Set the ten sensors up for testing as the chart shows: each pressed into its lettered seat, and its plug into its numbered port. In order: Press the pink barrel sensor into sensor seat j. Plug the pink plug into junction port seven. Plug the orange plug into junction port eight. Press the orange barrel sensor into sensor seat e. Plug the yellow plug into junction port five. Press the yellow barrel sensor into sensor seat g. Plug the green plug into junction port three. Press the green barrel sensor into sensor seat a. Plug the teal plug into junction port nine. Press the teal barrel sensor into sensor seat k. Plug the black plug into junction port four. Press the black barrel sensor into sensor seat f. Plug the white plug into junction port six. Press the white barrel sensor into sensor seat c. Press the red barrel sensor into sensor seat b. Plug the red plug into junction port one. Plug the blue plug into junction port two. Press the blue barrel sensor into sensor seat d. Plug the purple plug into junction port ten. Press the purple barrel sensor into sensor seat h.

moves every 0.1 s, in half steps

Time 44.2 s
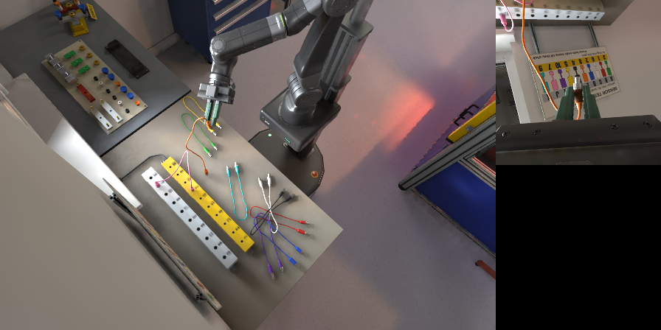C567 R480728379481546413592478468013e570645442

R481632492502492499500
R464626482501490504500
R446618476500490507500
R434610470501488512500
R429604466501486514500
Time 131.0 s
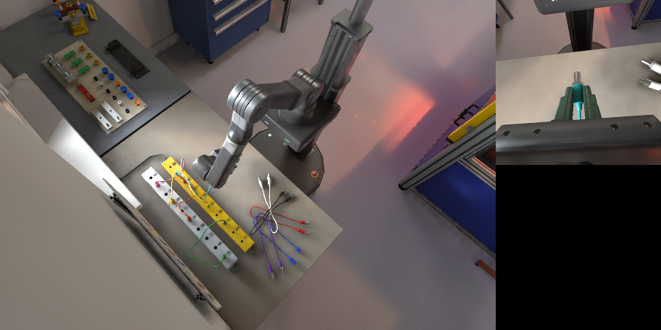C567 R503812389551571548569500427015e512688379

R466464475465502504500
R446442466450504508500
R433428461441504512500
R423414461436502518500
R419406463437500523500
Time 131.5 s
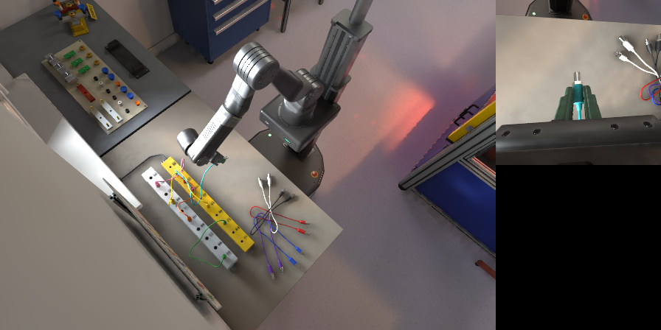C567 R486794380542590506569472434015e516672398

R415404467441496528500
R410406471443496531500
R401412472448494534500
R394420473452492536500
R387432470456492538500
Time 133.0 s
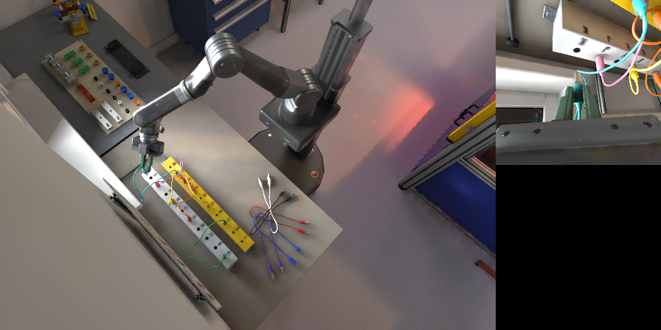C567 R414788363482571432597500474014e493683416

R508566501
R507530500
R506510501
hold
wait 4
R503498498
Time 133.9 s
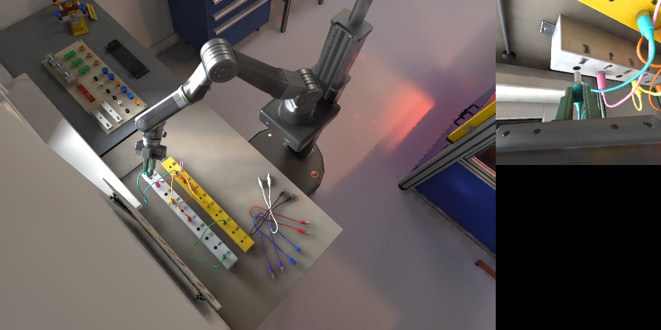C567 R414798363482571431597500474014e489688415

hold
hold
hold
R502502503
R504506505
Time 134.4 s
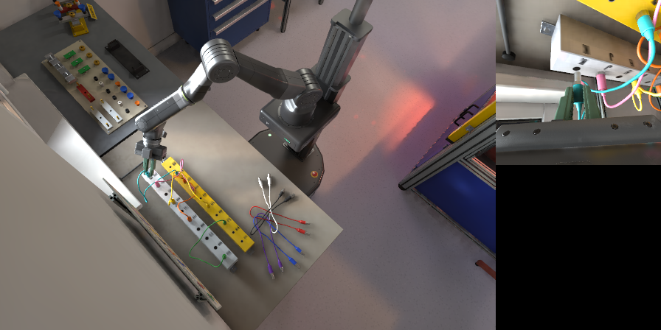C567 R414798363482571432597500474014e489688415

R504510505
R503510500
R503510500
R503510500
R503508500
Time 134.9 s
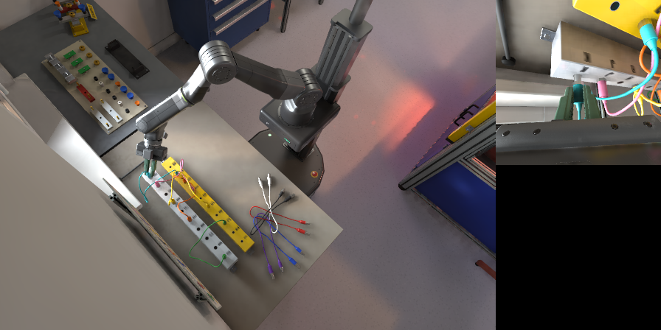C567 R414801363482570431597500474014e488690415

hold
hold
hold
R503510500
R503520500
R503520500
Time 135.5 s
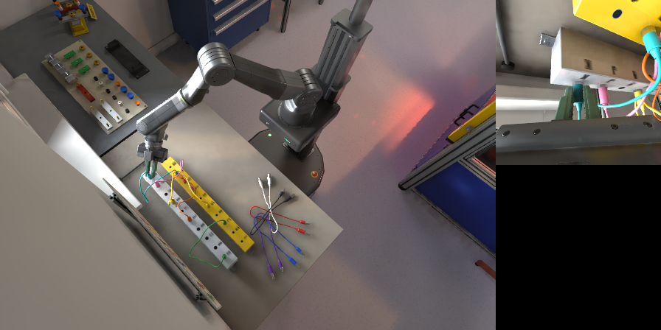C567 R414804363482570431597500474014e487691415

R503508500
R503508500
hold
R503502500
R503496500
hold
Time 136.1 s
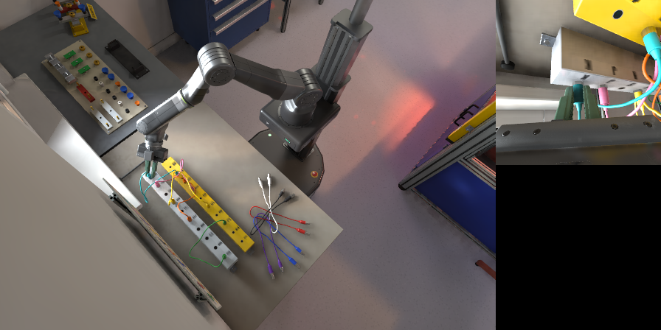C567 R414804363482570431597500474014e487691415

R503494500
hold
hold
R503496500
R503498500502502499514
R503498500502502499512
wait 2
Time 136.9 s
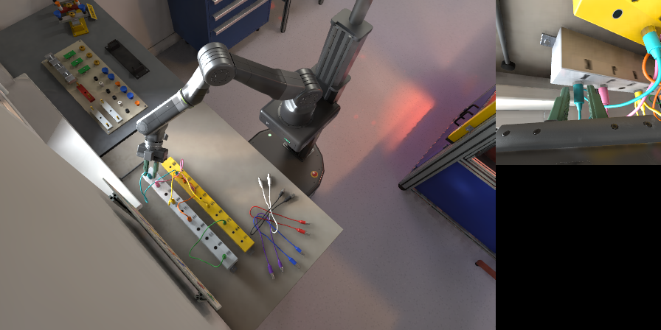C567 R414804364481571432596500474026e487691415

R504494505
R507472520500500500500
R512444536
R520414550499500498500
R531402557500502493500
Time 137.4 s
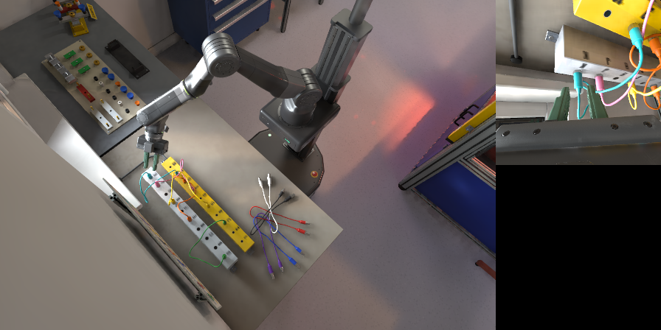C567 R416793370482571432596499474026e492683420

R562408551501508479500
R596428540505512464500
R619448525508514454500
R628466510510514450500
R632484488512510453500
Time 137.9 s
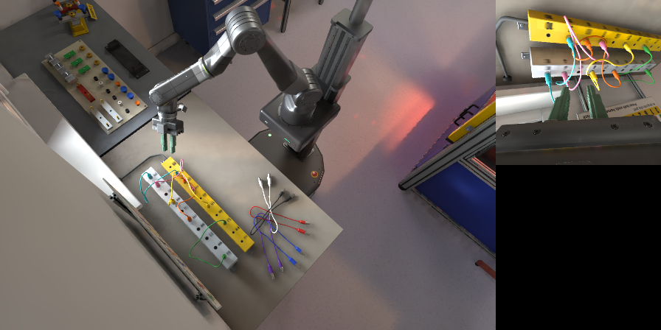C567 R441776380498577436588471463026e510666425

R634498468515502456500
R635508456517496459500
R631514451518494461500
R629516452519490465500
R629518455521488469500
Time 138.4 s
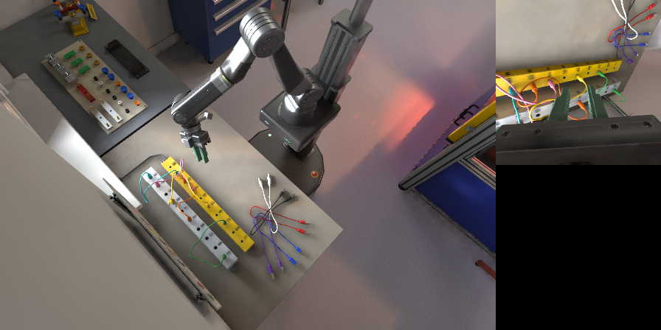C567 R474778369527581449575449458026e520661417

R631518461524486472500
R632518465527484472500
R632518472529484475500
R631518478530484477500
R632518485534484479500
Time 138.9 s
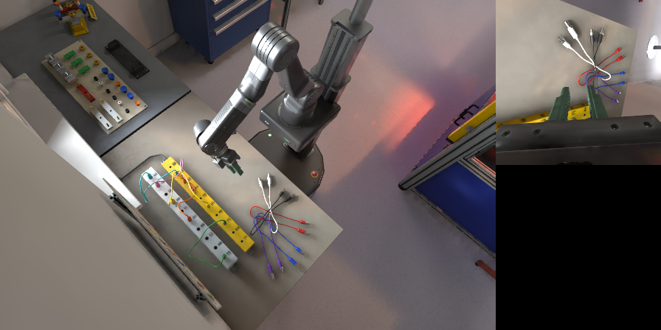C567 R509783360552582475568443453026e529661404

R631520494539482483500
R629524498546482485500
R622528498553484490500
R602536488560488500500
R578546474563492507500
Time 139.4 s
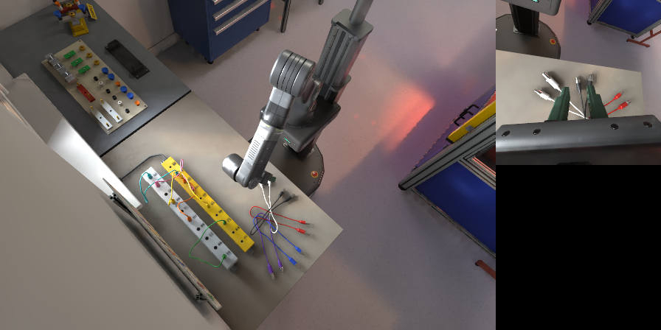C567 R541791358560577520570461440026e541667384

R549566455562498516500
R529580445555502523500
R516582458537504519500
R510570480520502513500
R502542496
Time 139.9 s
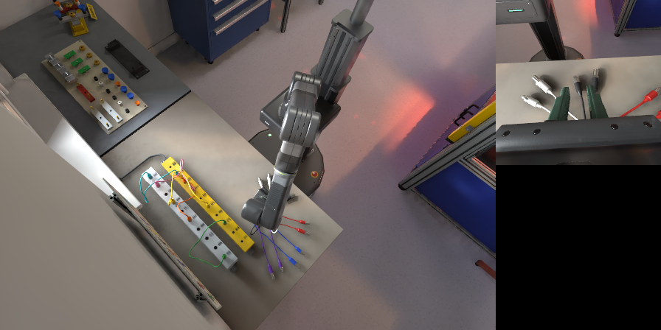C567 R549810348549570552573500431026e547689359

hold
hold
hold
R500498503
hold
R498498504
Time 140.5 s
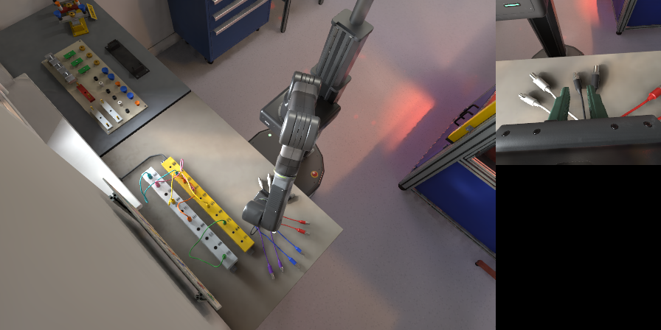C567 R549812347549571552573500431026e547691358

R496498505
hold
hold
hold
R515512516500478500500
R529524528500458500500
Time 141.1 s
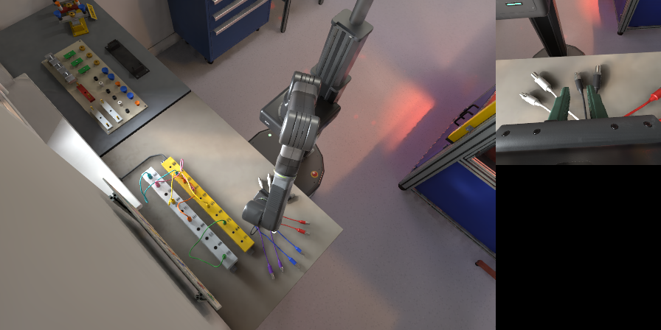C567 R549813349546571554576500435026e549691357

R531530531500468500500
R520530530500488500500
R507534520
R503534508
R501524502
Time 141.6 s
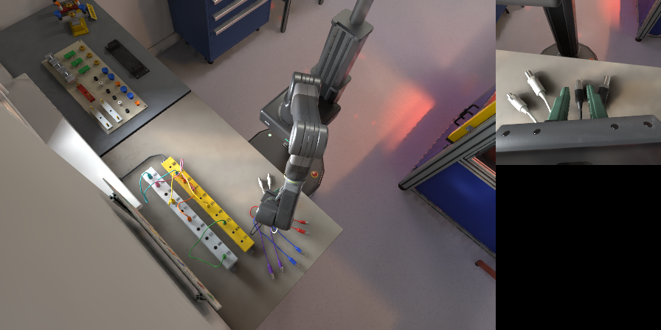C567 R554822354538570560585500447026e554696352

R500512503498500501474
R500504503
hold
hold
hold
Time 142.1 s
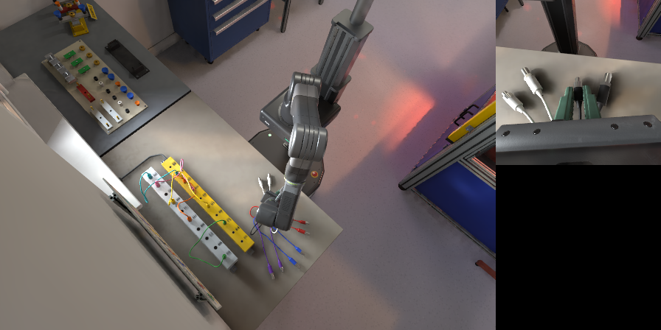C567 R554823354537571560585500447013e554697352

hold
R500496503
R500484503
R500468503
R500448503
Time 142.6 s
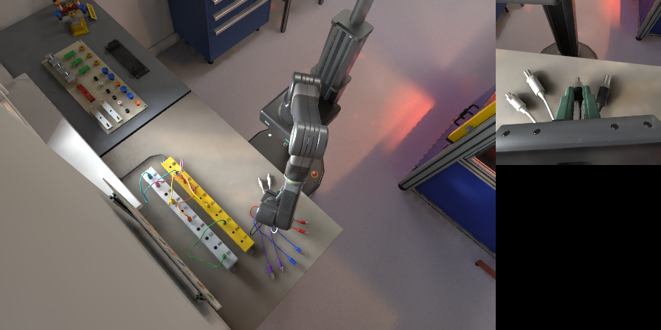C567 R554820354537571560585500447013e554695353

R500440503
R501458502
hold
hold
hold
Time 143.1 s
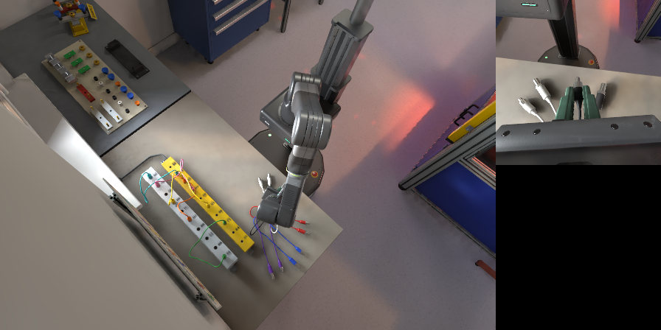C567 R554812354537571560585500447013e555689357

R498468497493500500500
R492434493487502502500
R476408501482506506500
R452404513483512511500
R424424532489522516500
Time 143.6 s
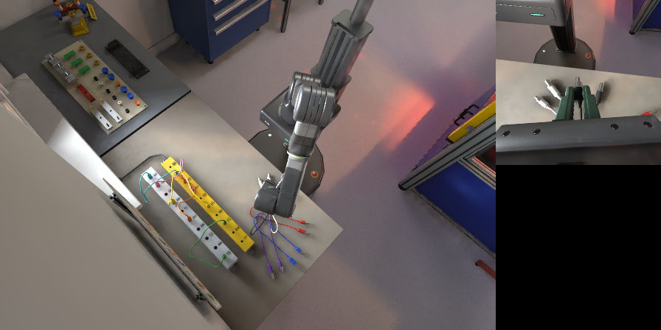C567 R549796354536579550583498444013e554673372

R403454551496530518500
R394478565503534518500
R393490574509534518500
R397494583512534519500
R403492587510534520500
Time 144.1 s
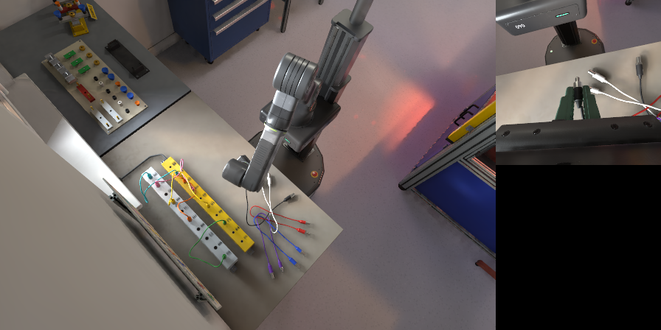C567 R525789368537583541564510424013e540666387

R406484591510534523500
R409476592508534527500
R414460588506534531500
R416444581503530538500
R419424562500526543500
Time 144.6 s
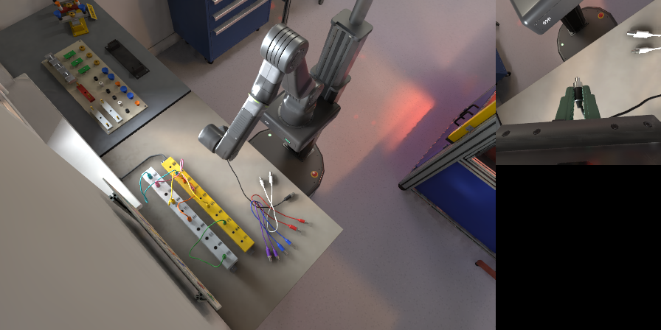C567 R498780394527590535529527408013e535659405

R420406540495522549500
R426392518492516552500
R434384502489512551500
R443380491486510551500
R450376488482510549500
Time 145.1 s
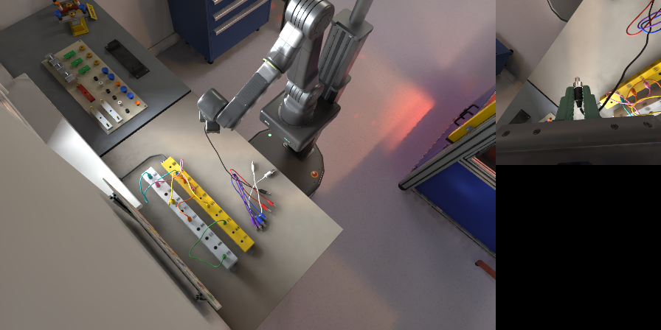C567 R479752398489596524502525403013e552648425

R460372487481508547500
R469368489480506543500
R477368490479506541500
R484366492479506541500
R492366496477506540500
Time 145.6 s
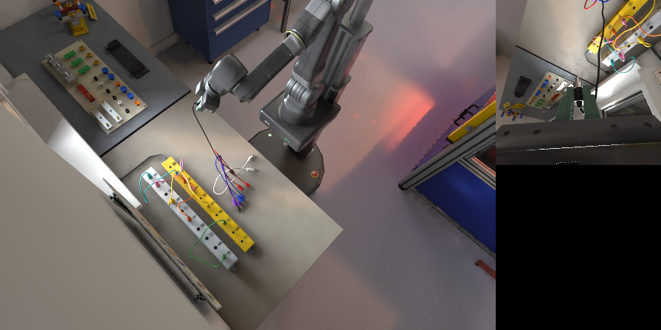C567 R471717395453588509490504401013e571645443

R497364502476506538500
R504366509473506538500
R511372512474506535500
R512400513479504526500
R507434510488504517500
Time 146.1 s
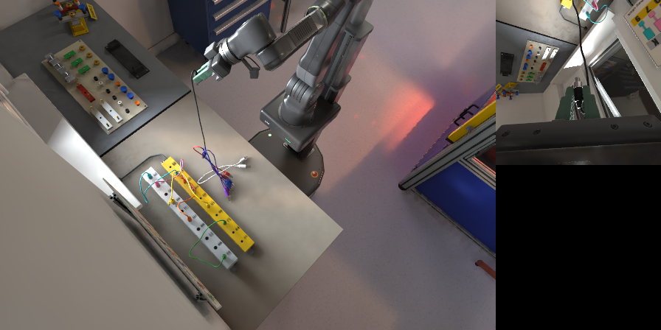C567 R473684397429570494487479403013e585647458

R502468503494502509500
R500490500
R500498500
hold
hold
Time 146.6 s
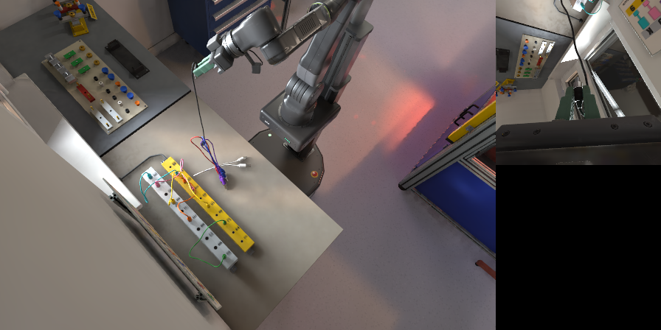C567 R473680398426567493487476404013e586648460

hold
R500502497
hold
R500502497
hold
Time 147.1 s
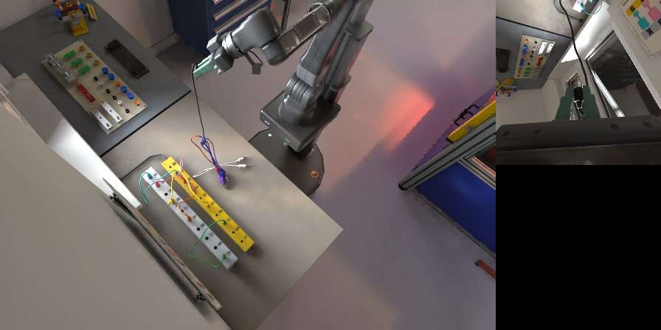C567 R473680397426567493487476404013e586648460

hold
hold
hold
hold
hold
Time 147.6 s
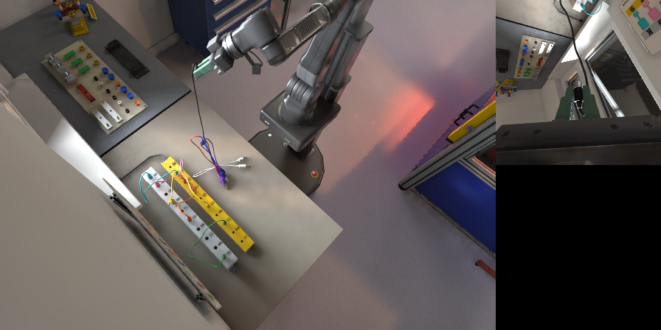C567 R473680397426567493487476404013e586648460

hold
hold
hold
hold
hold
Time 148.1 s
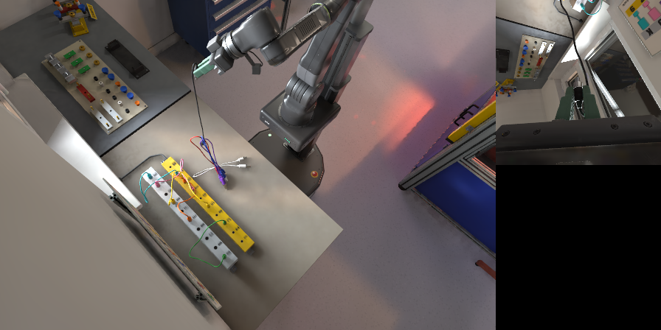C567 R473680397426567493487476404013e586648460

hold
hold
R503470490498498501500
R511442474497494502500
R533440437495482504500
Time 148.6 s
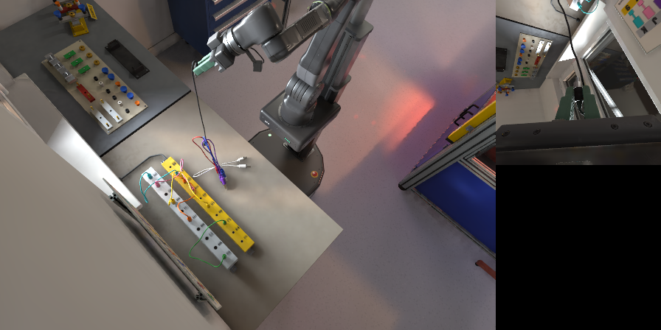C567 R474675395426566491489475404013e585648460

R555454403494470505500
R571466386492464506500
R581474385491462504500
R589480389491462504500
R594482399488462504500
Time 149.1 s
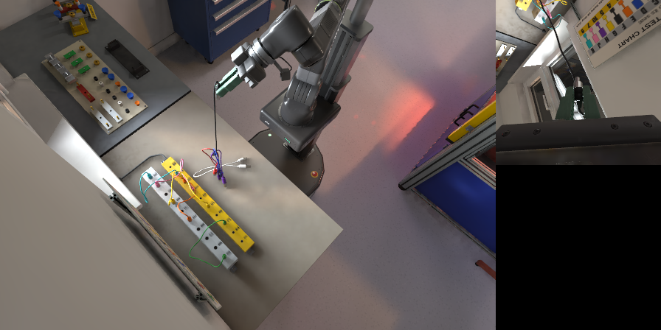C567 R490666370428562468516470406013e580648465

R585484417490466503500
R570488440493474500500
R541494464496484501500
hold
hold
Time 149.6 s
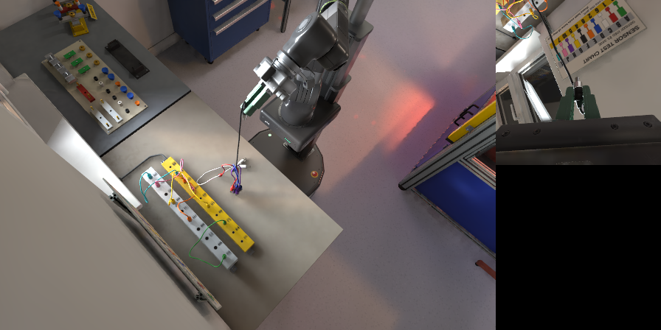C567 R507663354436558449537465414013e576648467

hold
hold
hold
hold
hold
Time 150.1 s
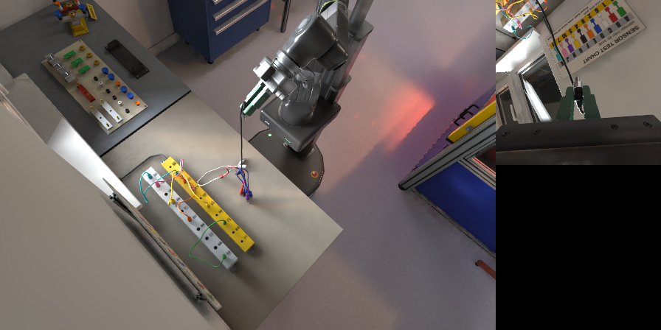C567 R507663354437558449537465414013e576648467

hold
hold
hold
hold
hold
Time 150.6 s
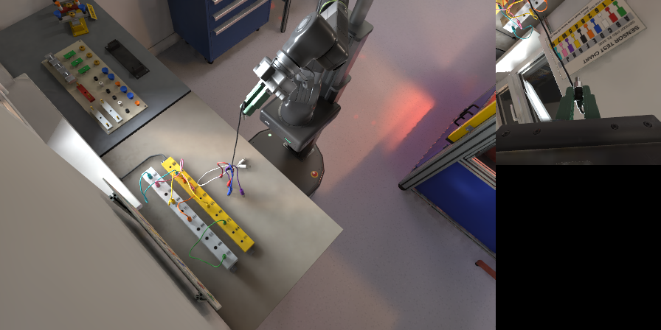C567 R507663354437558449537465414013e576648467

hold
hold
hold
hold
hold
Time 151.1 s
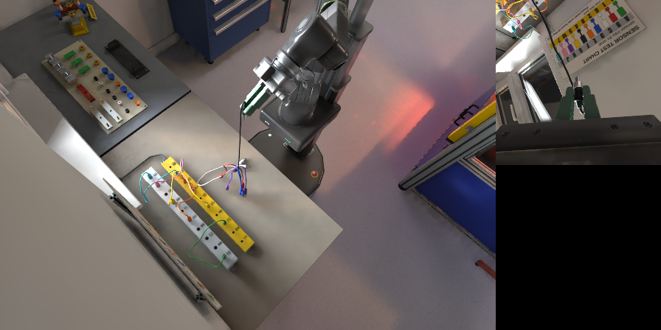C567 R507663354437558449537465414013e576648467

hold
hold
hold
hold
hold
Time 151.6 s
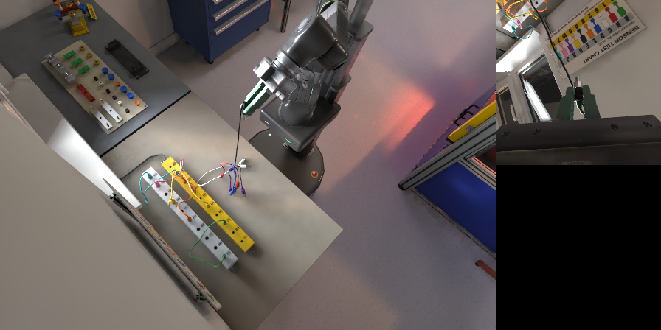C567 R507663354437558449537465414013e576648467

hold
hold
hold
hold
hold
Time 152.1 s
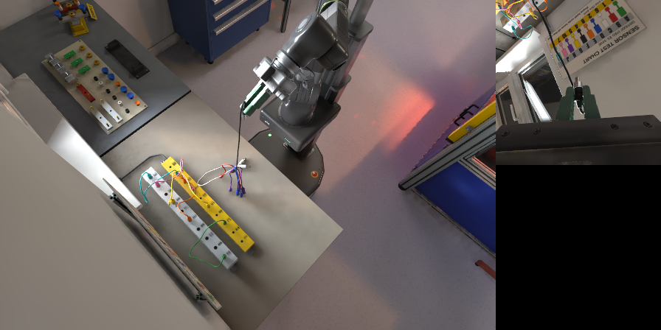C567 R507663354437558449537465414013e576648467

hold
hold
hold
hold
hold
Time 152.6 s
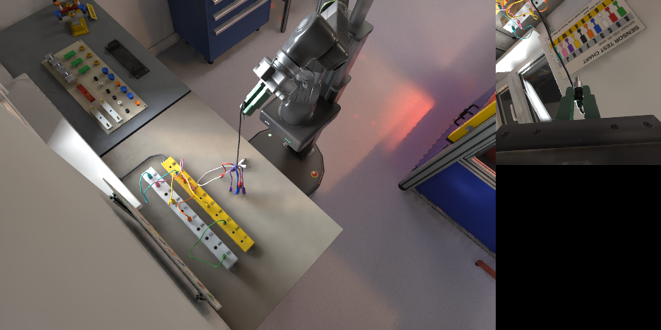C567 R507663354437558449537465414013e576648467

hold
hold
hold
hold
hold
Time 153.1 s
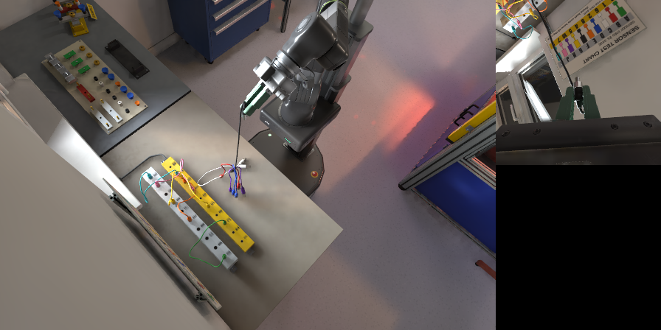C567 R507663354437558449537465414013e576648467

hold
hold
hold
hold
hold
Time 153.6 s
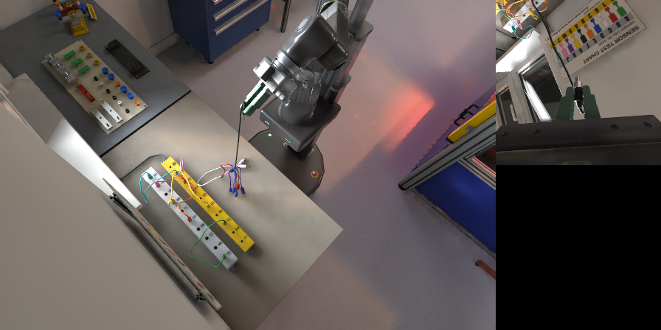C567 R507663354437558449537465414013e576648467

hold
R529492478498492501500
R560486457494484502500
R591480441492476503500
R610476434490472503500
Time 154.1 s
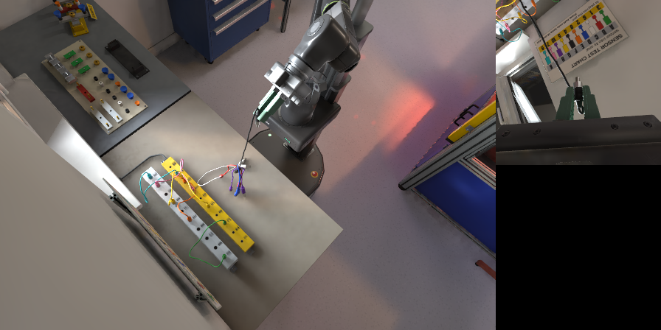C567 R518661346441555441546463419013e573648467

R622476430488470504500
R624476428488468504500
R624480428490470503500
R621482428491474502500
R619488422493476500500
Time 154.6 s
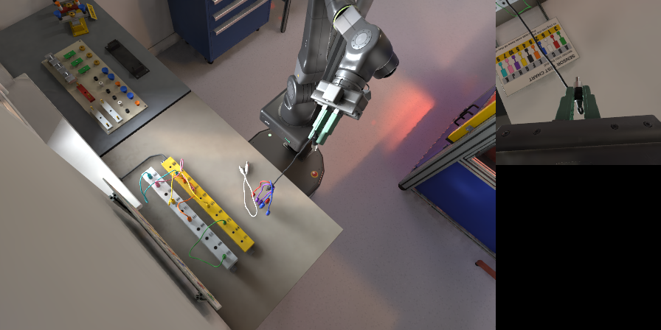C567 R551655328456548424565458437013e566647461

R617494419494480502500
R614506418495482504500
R607522426496484505500
R578556454500490507500
R536588485503498510500
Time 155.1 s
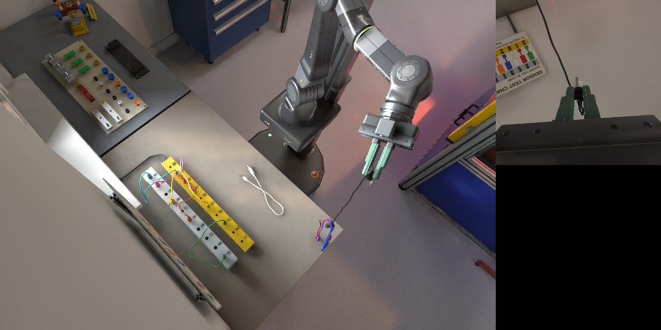C567 R577658310466545417574459447013e570645443

R480602520506506511500
R438602544508512511500
R416596559511514512500
R413594564513516510500
R416590569512516509500
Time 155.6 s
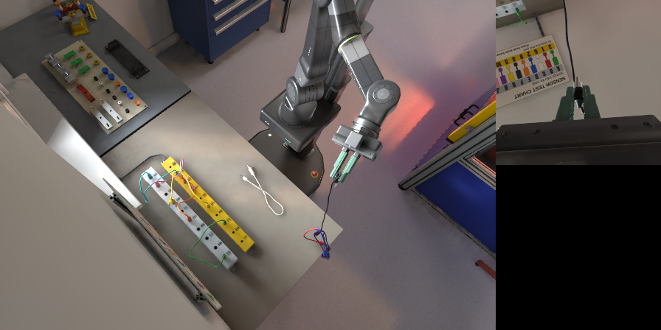C567 R565687319454547425573472438013e568646450

R418588575512516509500
R421588578512516509500
R422588579512516506500
R425588580512518506500
R426590581515518506500
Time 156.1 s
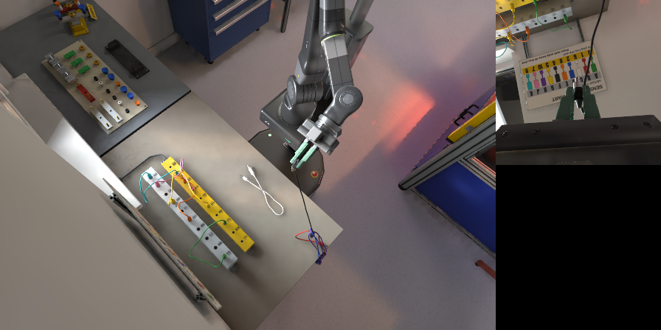C567 R544711340441550437565483425013e567647459

R426592578515518506500
R425594577515520504500
R422596569517524502500
R422594559518526501500
R432582549516524501500
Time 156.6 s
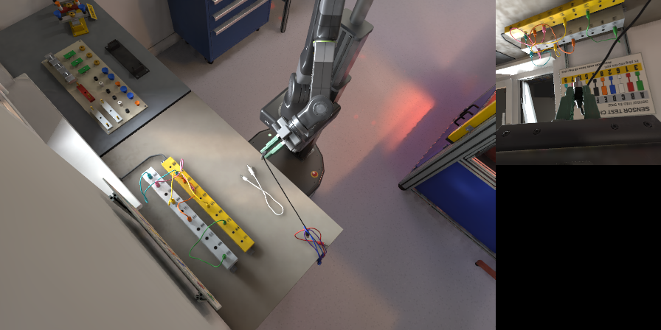C567 R526733357430555455551496414013e571646453

R449564542512520499500
R472536526507510500500
R492512509503504500500
hold
R500498500
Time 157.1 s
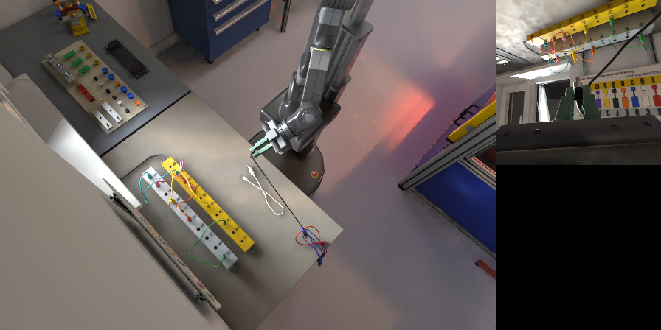C567 R517745364425558468541502409013e571645445

hold
hold
R498498501
hold
R498498501
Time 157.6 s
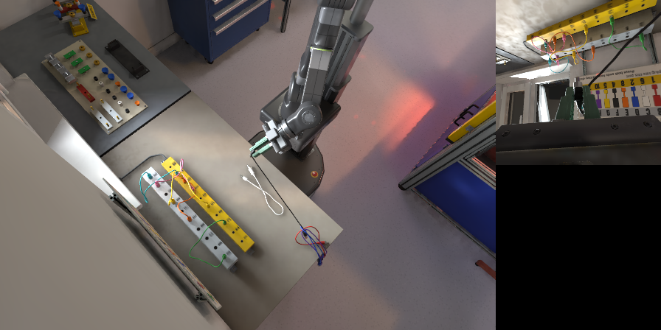C567 R517745364425558468541502409013e571645445

hold
hold
hold
hold
hold
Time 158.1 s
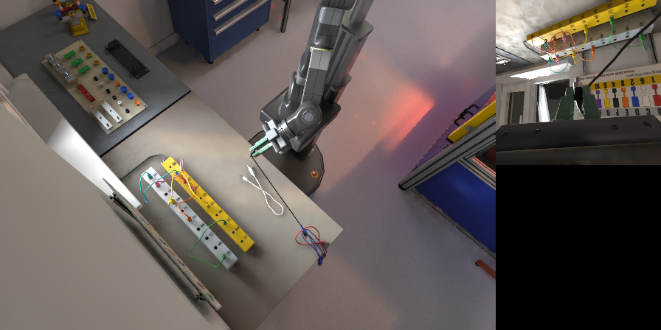C567 R517744364425558468541502409013e571645445

hold
hold
hold
hold
hold
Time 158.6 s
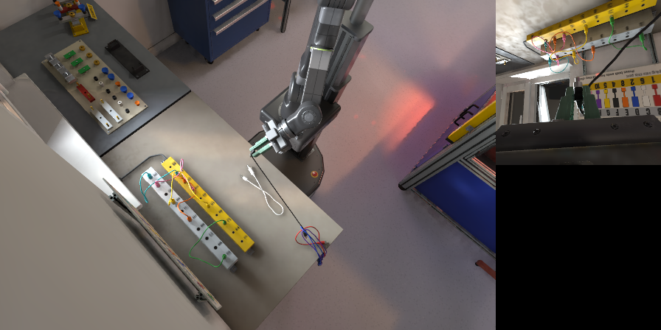C567 R517744364425558468541502409013e571645445

hold
hold
hold
hold
hold
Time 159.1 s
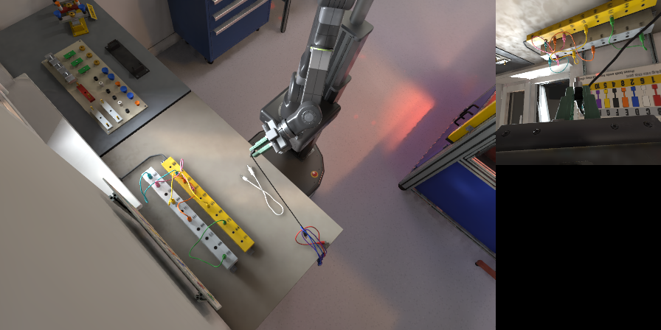C567 R517744364425558468541502409013e571645445

hold
hold
hold
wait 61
R502496499499500498500
R504490495496500498500
